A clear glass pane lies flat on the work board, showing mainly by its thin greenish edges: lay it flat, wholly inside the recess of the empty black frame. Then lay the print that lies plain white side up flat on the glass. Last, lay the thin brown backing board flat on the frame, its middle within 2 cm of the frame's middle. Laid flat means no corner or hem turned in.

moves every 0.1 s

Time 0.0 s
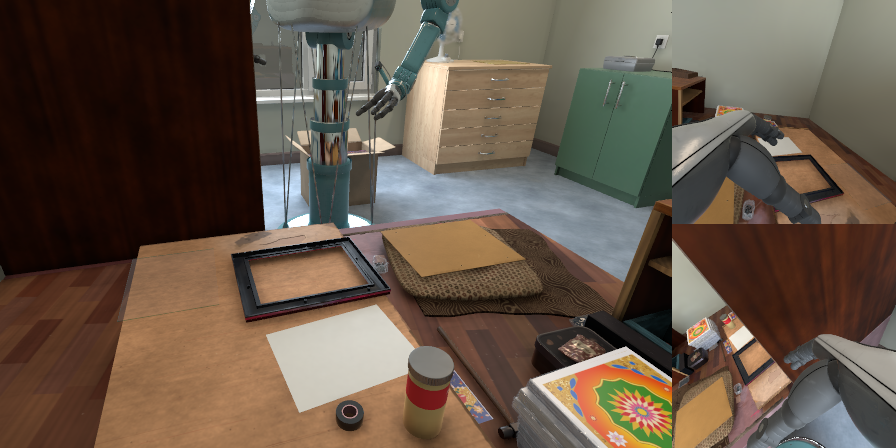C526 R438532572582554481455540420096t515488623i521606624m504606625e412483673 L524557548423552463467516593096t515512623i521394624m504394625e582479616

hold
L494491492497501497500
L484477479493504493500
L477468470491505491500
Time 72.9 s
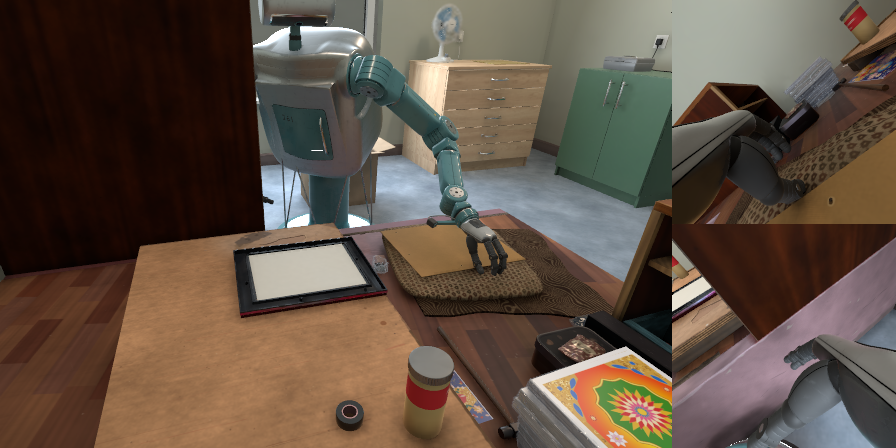C526 R438648572582554481455540421096t515488623i521606624m504606625e401585668 L600640473519586454467550580041t515480624i521425625m504424625e586579580

L499500503
L498499508
L497498513t501503500
L495497516
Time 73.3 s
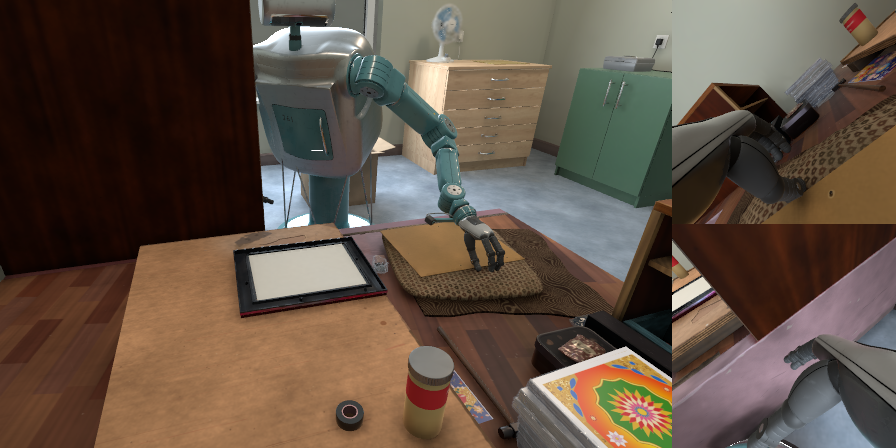C526 R438648572582554481455540421096t515488623i521606624m504606625e401585668 L599639477519586453467550580040t516480624i521425625m504424625e586578583

L495498518t500504500
L495499518
L494499518t499505500
L494500518e491499518
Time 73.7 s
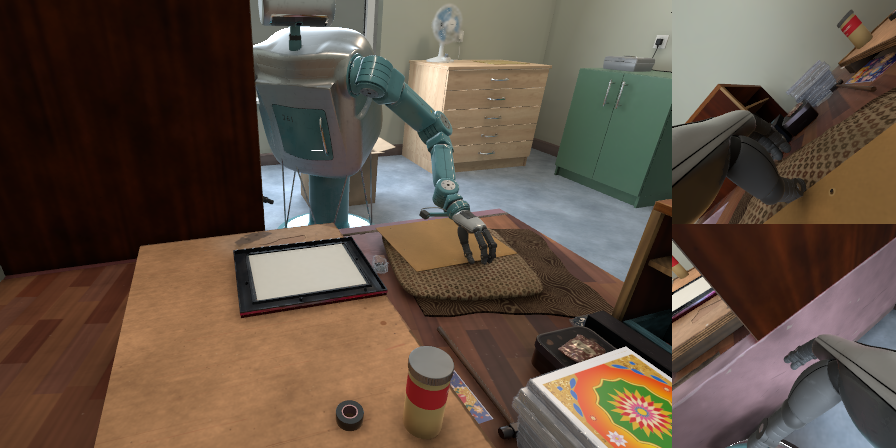C526 R438648572582554481455540421096t515488623i521606624m504606625e401585668 L597638485520586453467550580041t516480624i521425625m504424625e584577590

L494500518t499505500e490500517
L494499518t499505501e490499517
L496500514e493498513
L498500507e496499507
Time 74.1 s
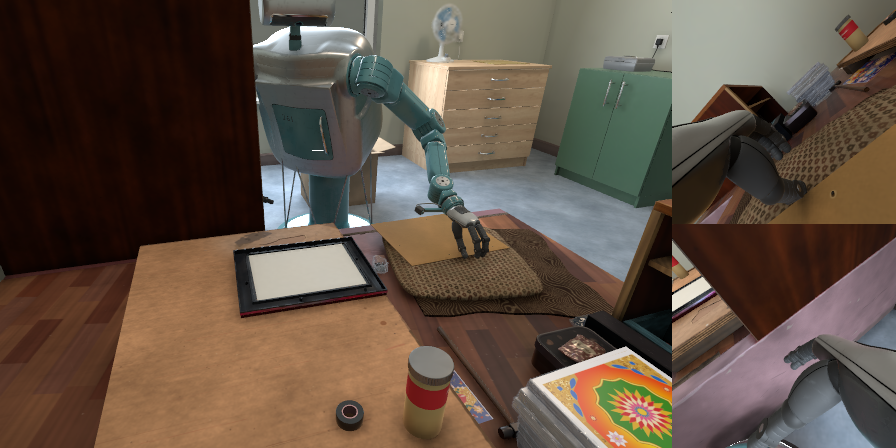C526 R438648572582554481455540421096t515488623i521606624m504606625e401585668 L595638491520586453467551580043t515482625i521425625m504424625e580576597

Lt500504500e499500502
hold
hold
L500486501499501500500t500501500i500501500m500501500
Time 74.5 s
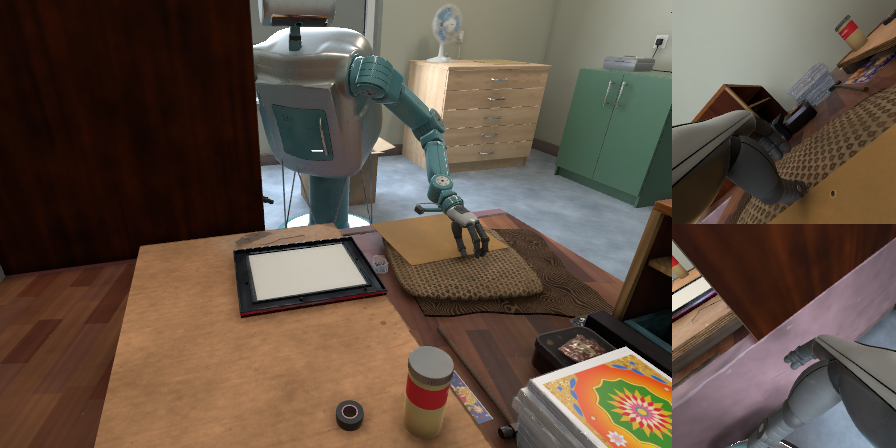C526 R438648572582554481455540421096t515488623i521606624m504606625e401585668 L595638491520586453467551580043t515482625i521425625m504424625e580576598

L498474505497502499500t500499500i500502500m500502500e501487512
L494477522495504499500t500495500m500501500e480493531
L491488537495506499500t500493499i500503500m500501500e454504545
L493496529497505499500t500498500i500501500e465504530
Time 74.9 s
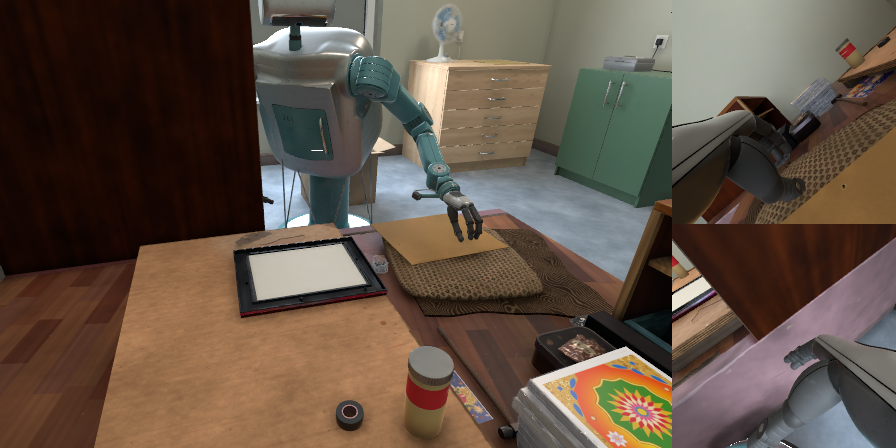C526 R438648572582554481455540421096t515488623i521606624m504606625e401585668 L592629502518583447473556578036t515478624i521427625m504426625e572573609

L497500511t500501500e495495508
L500501501i500499500e516487496
Le523481494
L499500505m500501500e519480497
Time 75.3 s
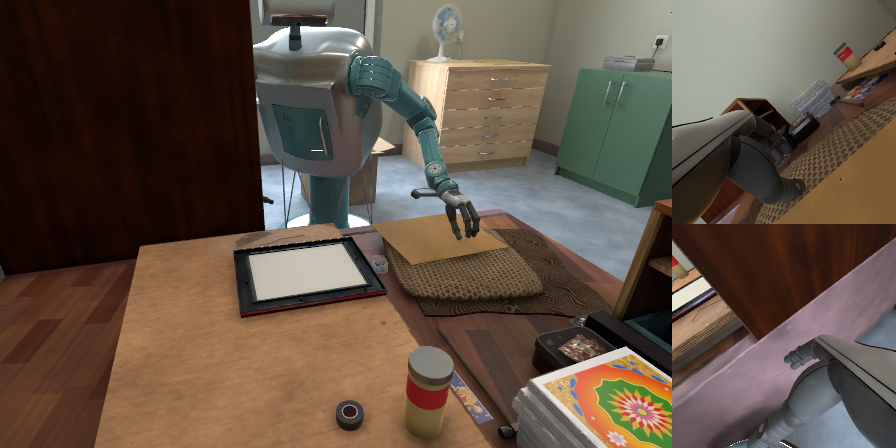C526 R438648572582554481455540421096t515488623i521606624m504606625e401585668 L592629503517583447474556579038t515480624i521427625m504426625e574568610

L496500521498503500500t500499500i500501500e506479508
L492499537497505499500e503470514
L489499547496507499500t500497500i500502500m500501500e506462513
L487499551495508500500t500499500i499500500e510460507
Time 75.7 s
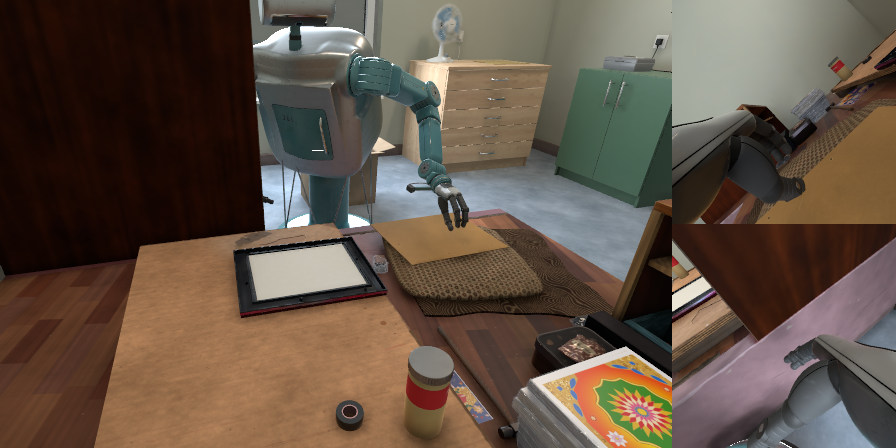C526 R438648572582554481455540421096t515488623i521606624m504606625e401585668 L588629519514580442481560578035t515478624i521428625m504428625e577556615

L486499554495508500500t500498500i500501500e508465504
L487499555495508499500t500499500
L487499555495509499500t500498500i500501500m500501500
L487499555496509500500t500499500
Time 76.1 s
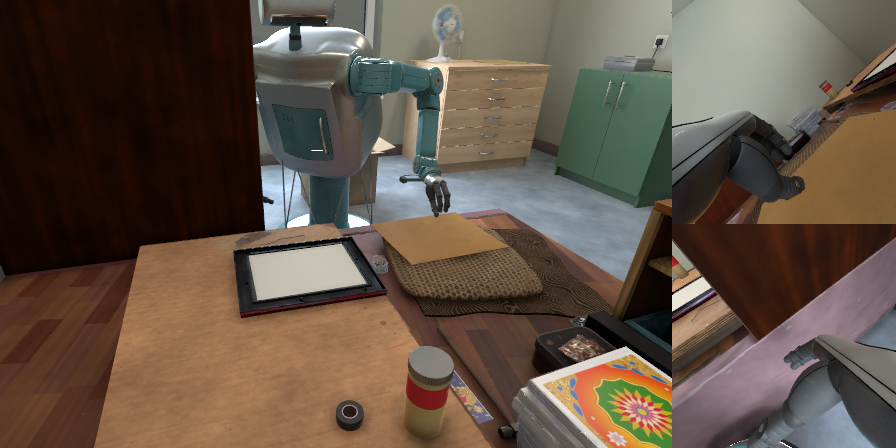C526 R438648572582554481455540421096t515488623i521606624m504606625e401585668 L583628539509576435489565575033t515477624i521429625m504428625e579543617

L488500554496508500500t500498500i500501500
L490503553495508499500t500495499i500503500m500502500
L493511546495506499500t500499500i500499500m500500501
L497520537496505500500t500501500i500501500m500501500e500525495
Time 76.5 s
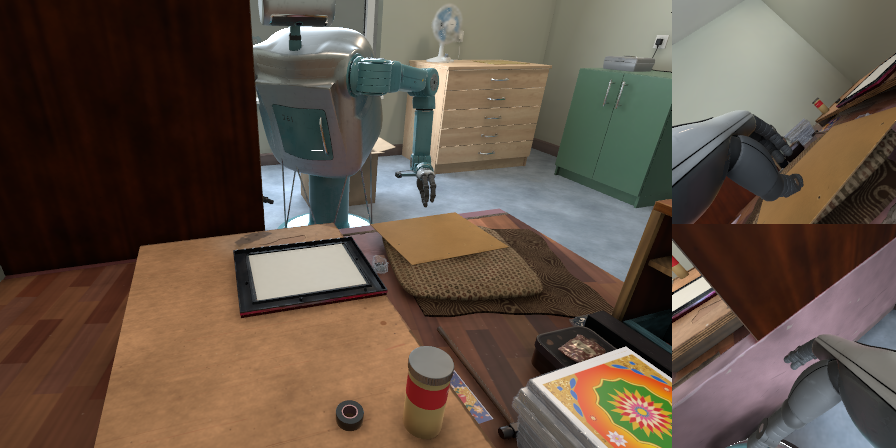C526 R438648572582554481455540421096t515488623i521606624m504606625e401585668 L577630563501571429498571571029t515474624i521430625m504429626e576543619

L500525522497503500500m500501500e505530489
L502525508i500501500
L501525500
L500524497
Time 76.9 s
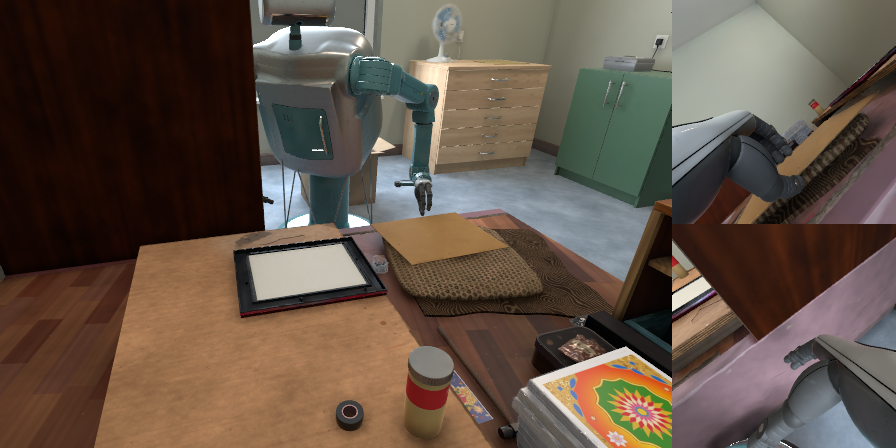C526 R438648572582554481455540421096t515488623i521606624m504606625e401585668 L577641567499569428500572569030t515475624i521431625m504430625e576555616

L501517497
L501507499
hold
hold
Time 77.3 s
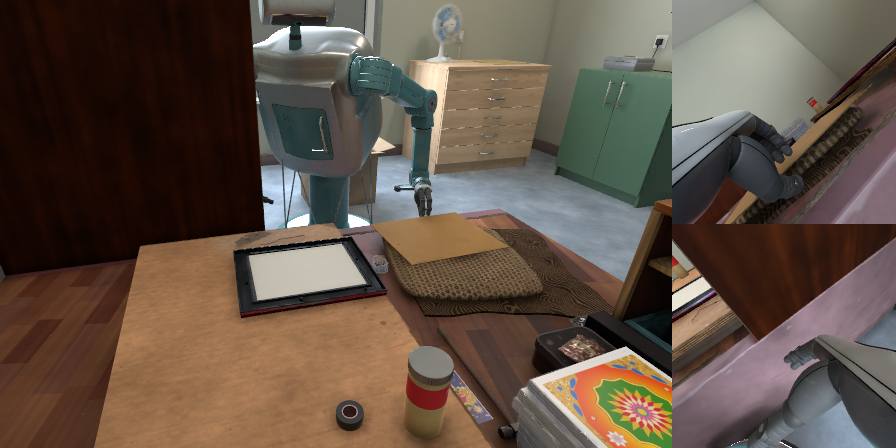C526 R438648572582554481455540421096t515488623i521606624m504606625e401585668 L578644566500569428500572569030t515475624i521431625m504430625e575560615

L500500494497500500500
L500501487493500500500
L499501484492500500500
L499501485492500500500t500498500i500502500m500502500
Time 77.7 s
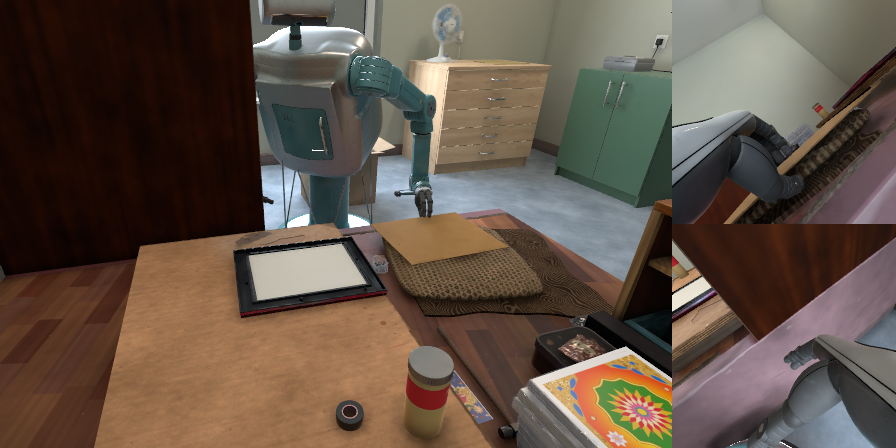C526 R438648572582554481455540421096t515488623i521606624m504606625e401585668 L577644561499562422500578562030t515475624i521431625m504431625e574564613

L500500486492500500500t500496500
L500499488492500500500t500499500m500502500
L500495493493500500500t500498500i500502500
L500491497494500500500t501491498i500506499m500504499
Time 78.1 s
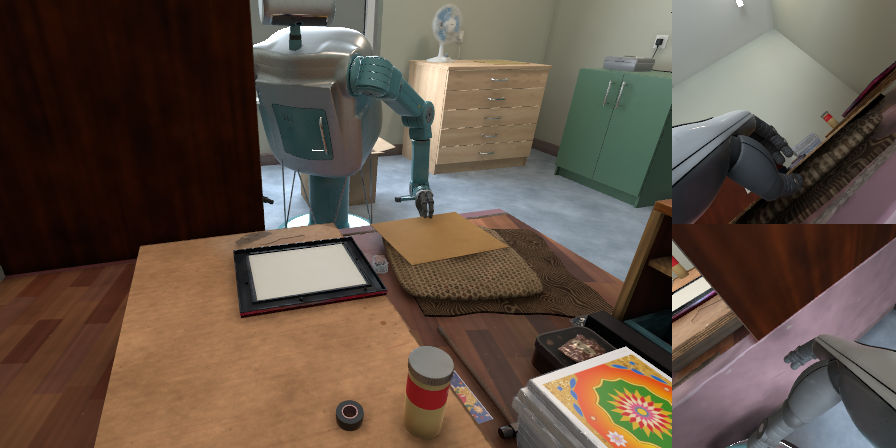C526 R438648572582554481455540421096t515488623i521606624m504606625e401585668 L577642557499553415500585553025t515473624i521434625m504433625e573569611

L500488499494500500500t500501500i500504500m500504500
L500488500494500500500t500494498i500503499m500502499
L501487501494500500500t501486496i500507497m500503498
L501487501495500500500t501482495i500509497m500504498
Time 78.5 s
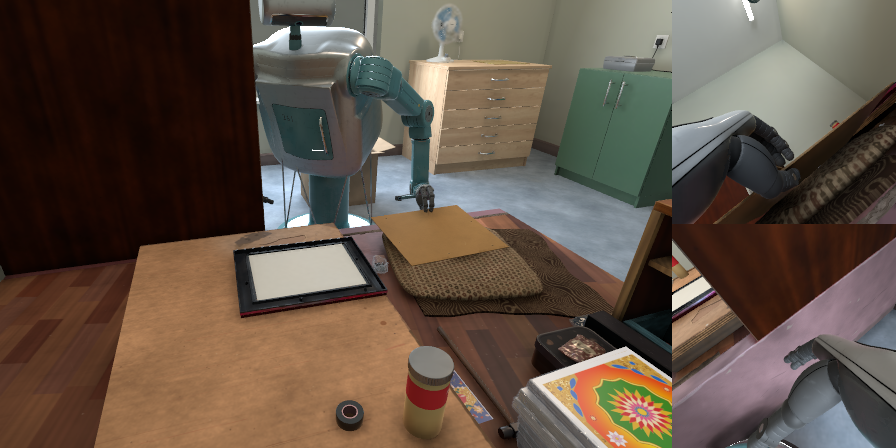C526 R438648572582554481455540421096t515488623i521606624m504606625e401585668 L578636557499546411500589546009t516463622i521441623m504437624e573568612

L501488501495500500500t502480492i499511496m500506498
L500489501495500500500t502484492i499509496m500505498
L500493501496500500500t502483492i499513495m500507498
L500497501t502484493i500514495
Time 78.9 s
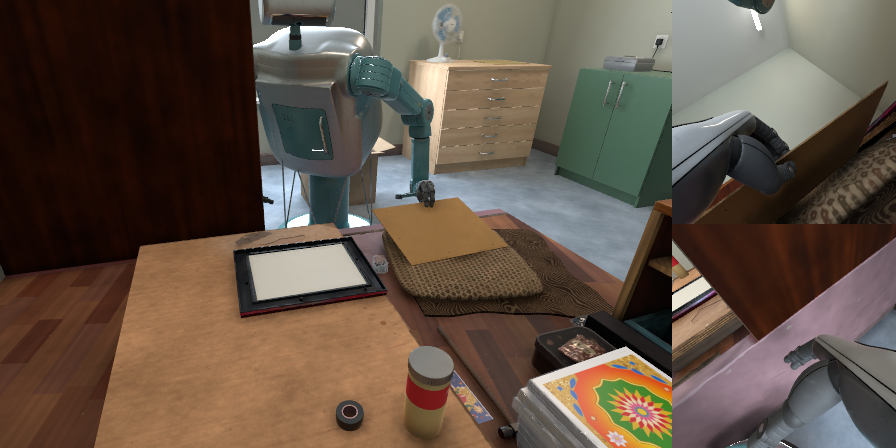C526 R438648572582554481455540421096t515488623i521606624m504606625e401585668 L578633557499540408500592540000t516457620i520444623m504443622e573567613

hold
Lt502485494m500504500
Lt501484493i499513495
Lt502481492i499515494m501504499
Lt502478490i498516493m501506498
Li498517493
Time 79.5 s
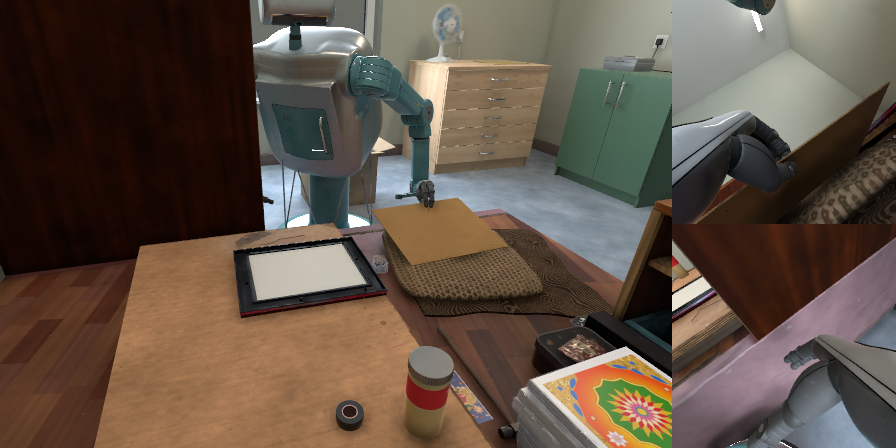C526 R438648572582554481455540421096t515488623i521606624m504606625e401585668 L578633557499540408500592540000t516457621i519445623m505445623e572568613

Lt502478489
hold
Lt503477489i500517492m500507497
L500498499
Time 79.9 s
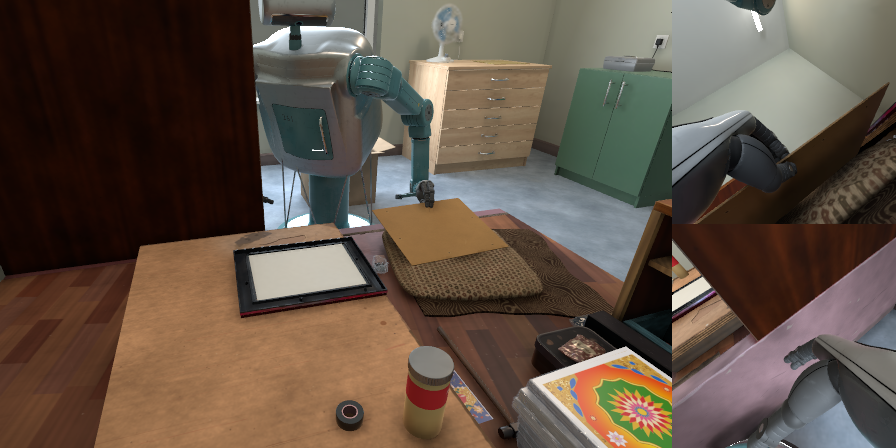C526 R438648572582554481455540421096t515488623i521606624m504606625e401585668 L578632557499540408500592540000t516458622i516446623m504446623e572568613

L501487497498500500500
L501475495495500500500
L500470493493500500500
L499470492492500500500
